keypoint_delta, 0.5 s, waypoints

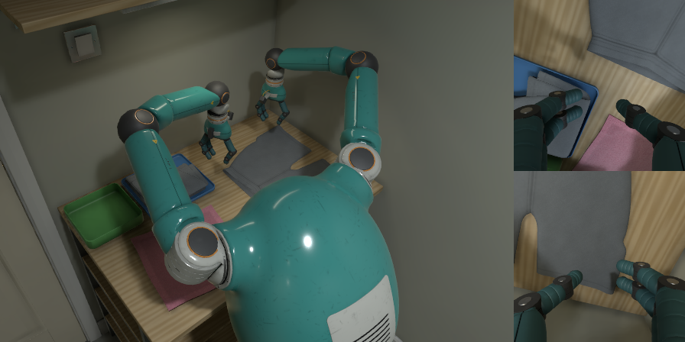R 92 901 1272, 1 100 0, -86 1 51, 41, tips 0 -29 145, 12 29 146, -12 29 146. L -85 891 1039, 0 100 0, 86 0 -51, 40, tips 0 29 145, 12 -28 146, -12 -28 146. Base. Camera 1820, 3 67 74, 100 -4 0

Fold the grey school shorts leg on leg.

R546554563488501480511501519t500499500i500501500m500501500 L544564552489500480511500519t500501500i500500500m500500500 B500500500
